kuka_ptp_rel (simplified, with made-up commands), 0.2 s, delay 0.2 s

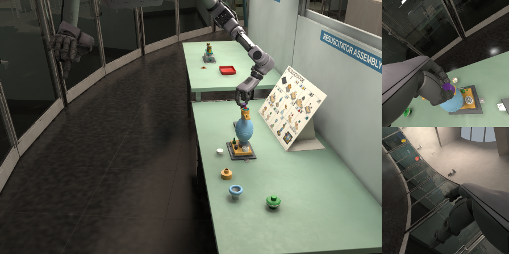R joints -20 14 135 -23 -35 16, 449 -343 610, 69 -31 -65, 71 12 69, 96, tips 15 -12 123, 26 105 124, 5 106 125, -16 106 122, -40 102 103. L joints -19 45 83 85 -74 -110, 222 458 248, 1 0 -100, 0 100 0, 18, tips 17 -29 124, 22 -62 126, 5 -63 125, -12 -43 56, -28 -41 51. Torso joints 783. Base. Camera 1561 -399 916, -82 35 -45, 40 92 -2

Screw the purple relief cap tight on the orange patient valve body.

R: PTP_REL {A1 0.02, A2 0.10, A3 -0.02, A4 -0.02, A5 -0.01, A6 0.10}
L: PTP_REL {A1 0.11, A2 -0.08, A3 -0.06, A4 -0.08, A5 -0.06, A6 0.00}
L: GRIP(3.6)
